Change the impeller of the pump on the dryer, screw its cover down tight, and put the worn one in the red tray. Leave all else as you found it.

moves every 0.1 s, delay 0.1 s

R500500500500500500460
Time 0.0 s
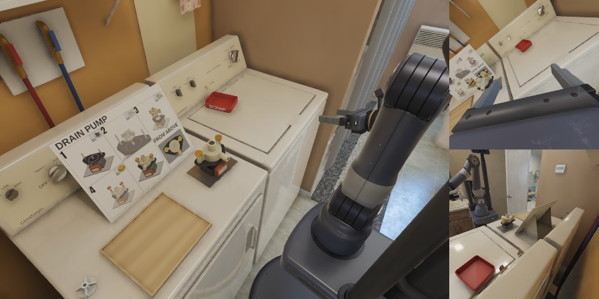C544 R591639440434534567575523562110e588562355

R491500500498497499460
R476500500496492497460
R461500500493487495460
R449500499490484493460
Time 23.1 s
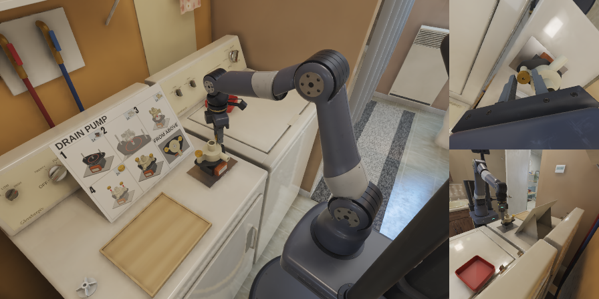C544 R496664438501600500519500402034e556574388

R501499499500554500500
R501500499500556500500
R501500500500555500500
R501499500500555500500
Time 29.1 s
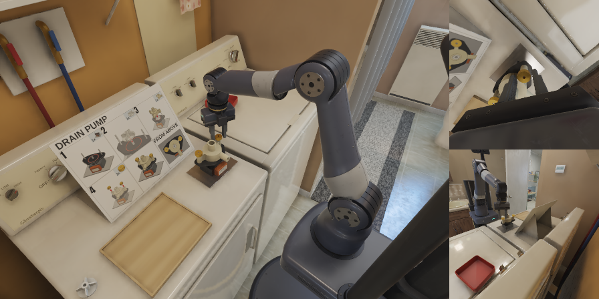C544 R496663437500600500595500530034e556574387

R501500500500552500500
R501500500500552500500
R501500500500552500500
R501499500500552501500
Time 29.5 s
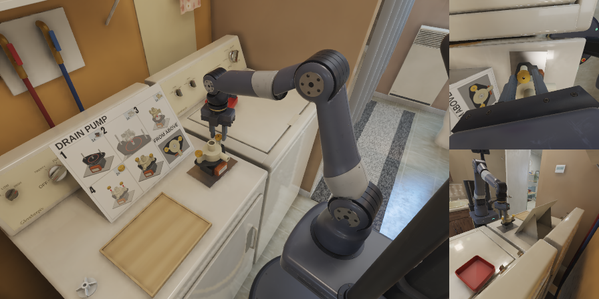C544 R496664438501600500584499446034e556574388

R501499499500553501500
R501499499500553500500
R501500500500552500500
R501500500500551500500
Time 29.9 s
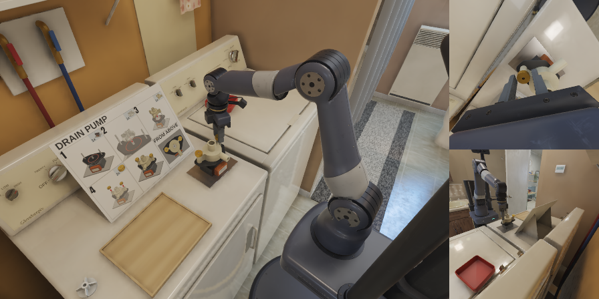C544 R496664437500600500530500405034e556573387

R501500500500552500500
R501500500500549500487
R501499500500530501500
R501499499500507501500
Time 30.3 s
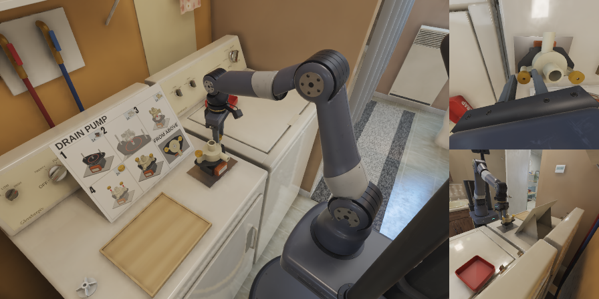C544 R496664438501600500451500413028e556574387

R501498499500479500500
R501498499500456500500
R501497499500445500500
R501496499500445500500
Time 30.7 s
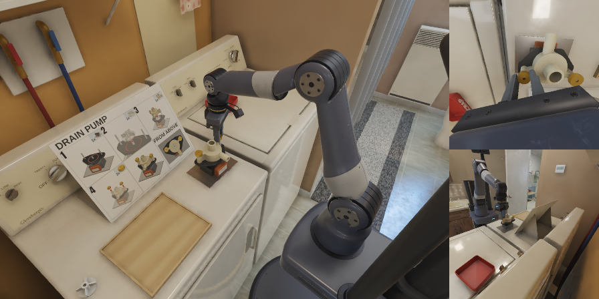C544 R496664438500600500488500401025e556573387

R501496499500445500500
R501496499500446500500
R501496499500448500500
R501496498500448500500
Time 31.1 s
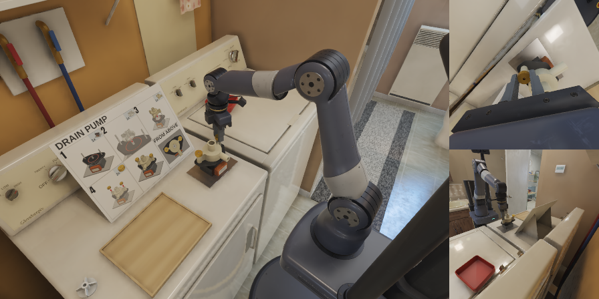C544 R496664438500600500564500423025e556574388

R501496498500449500500
R501496498501448500500
R501496498500449500500
R501497498500448500500
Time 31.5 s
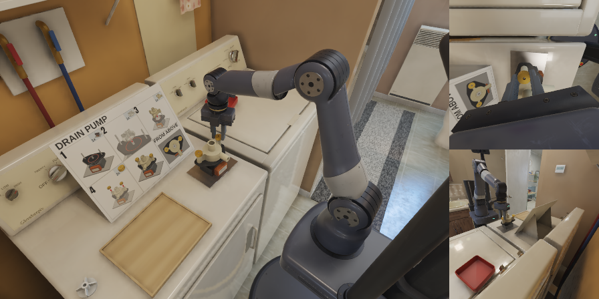C544 R496664438500600500599500489025e556573387

R501497499500448500500
R501498499500452500500
R501499499500470500500
hold
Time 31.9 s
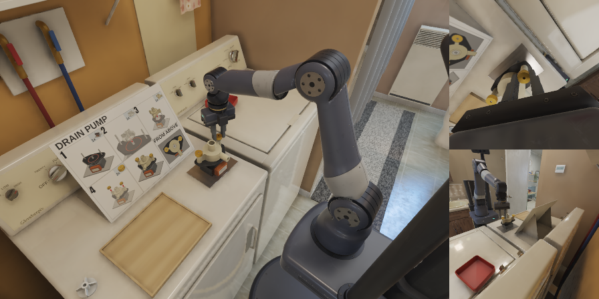C544 R496663438500600500582500557025e556573387

R501499500500499500500
hold
R501498500
R501493500
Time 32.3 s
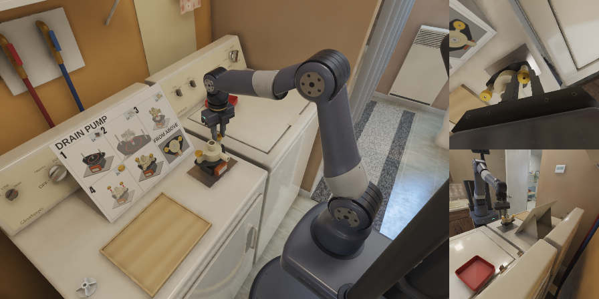C544 R496663438500600500580500560025e556573387

R501486499
R500481499500502500500
R500479496500506500500
R497479488500511500500
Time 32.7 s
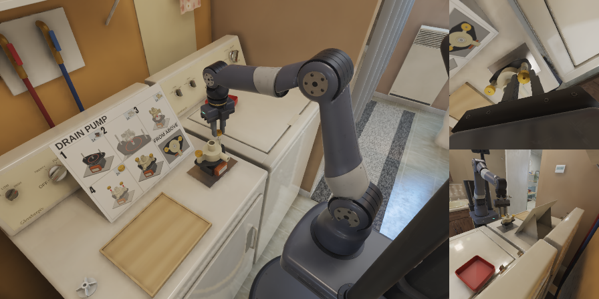C544 R495656437500600500583500556025e558572386

R494480478500517500500
R491487467500524500500
R489495460500529500500
R488500458499532500500
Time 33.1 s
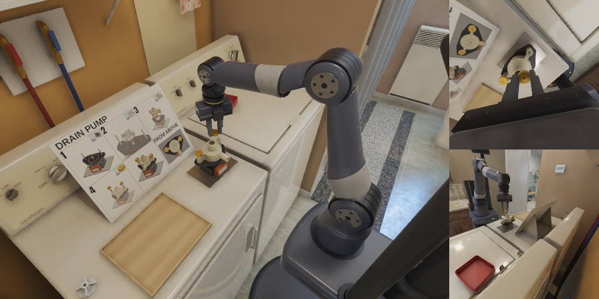C544 R492650426500600500595500531025e559570381

R489504460499535501500
R490507463499536501500
R490508464499537500500
R490509466500537500500
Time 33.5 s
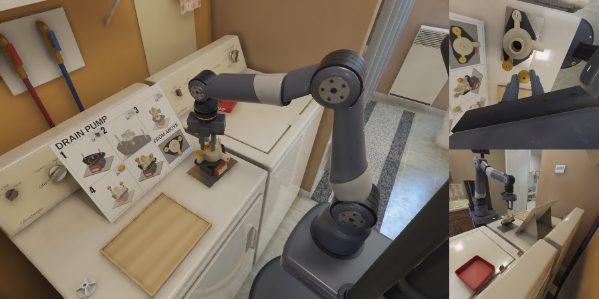C544 R487653409500600500598500480025e559568374

R491509467500537500500
R491510468499537501500
R491511468499537501500
R491512468499538500500
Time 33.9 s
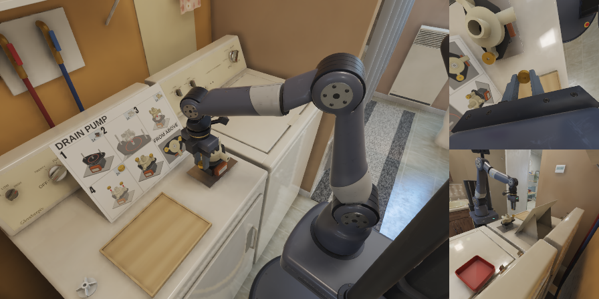C544 R482658393500600500567500426025e557568369

R492512469499537500500
R492513469500537500500
R491514468500537500500
R490516467499538500500
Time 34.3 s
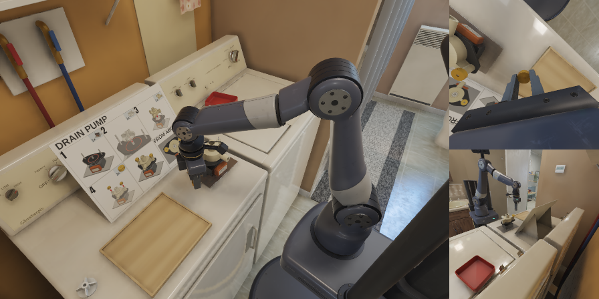C544 R478664379501600500518500402025e553570365

R491517466499537501500
R491520465499536501500
R490523463499536500500
R490527465499533500500
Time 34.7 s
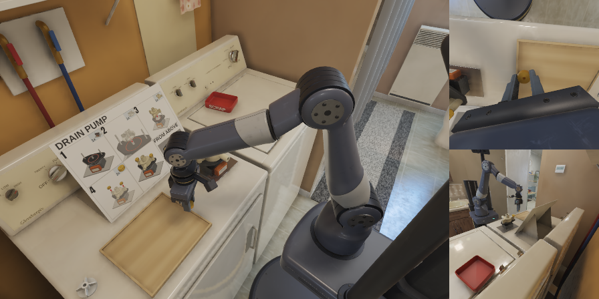C544 R474673364501600500464500407025e547573361

R491529470500527501500
R496526481500518501500
R499520492499509500500
R501510499499504500500
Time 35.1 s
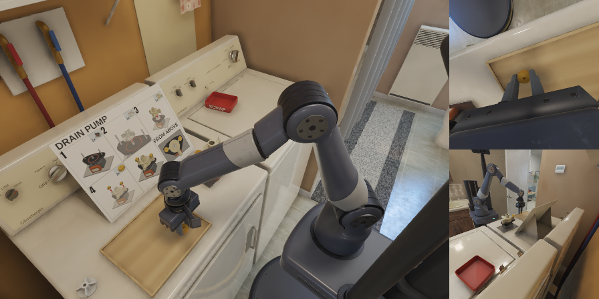C544 R471684355500600500439500420025e541576357

R501503500
hold
hold
hold
hold
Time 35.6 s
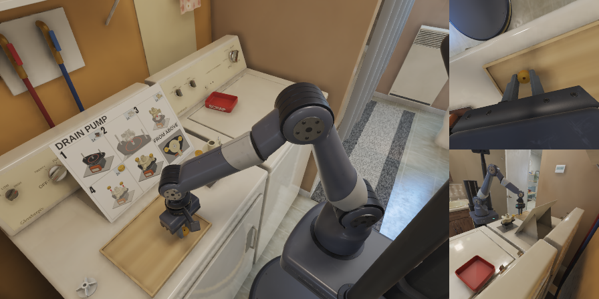C544 R471686355500600500438500422025e539577357

R501499501
R501499502
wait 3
R501501500
R501502500
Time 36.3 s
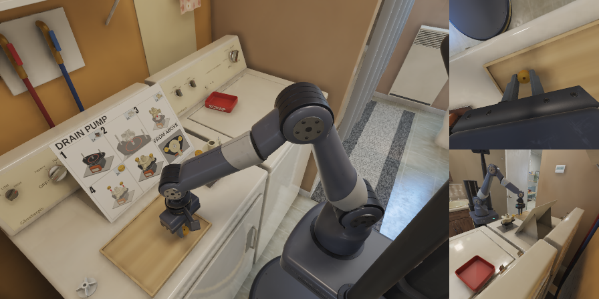C544 R471686355500600500438500422025e539577357

R500503500
R500504501
R501504501
R501503500
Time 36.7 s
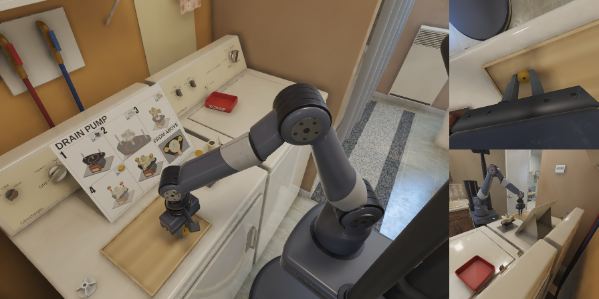C544 R471688355501600500438500422025e538578357

R501499500
hold
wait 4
R501499501500500500514
R501499500500500500511
